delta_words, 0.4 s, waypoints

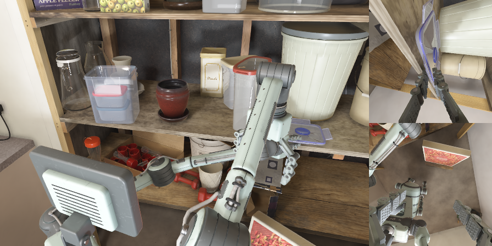R 180 421 504, 0 100 0, 69 0 -73, 116. L 422 567 844, 76 28 59, 10 -94 33, 13. Camera 591, -1 49 87, 100 2 0

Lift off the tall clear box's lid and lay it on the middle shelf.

R right 0 L up 2 tipaway 0 open 3
